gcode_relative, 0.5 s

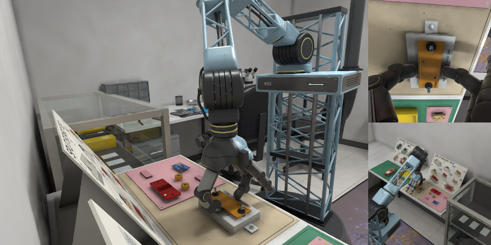R 775 170 27, -4 1 -100, -99 16 4, 46, tips 0 -36 158, 30 117 164, 0 33 161, -30 119 162. Camera 1173 480 357, -64 -73 -24, -74 67 -6

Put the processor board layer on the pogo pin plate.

G91 G1 X-0.5 Y-1.3 Z22.5 A0.0 B0.0 C0.0 S48.0
M100 (thumb) 0.0 -1.0 0.0
M100 (index) 0.0 3.8 -3.8
M100 (middle) 0.0 1.1 0.1
M100 (ring) 0.0 1.8 -2.1
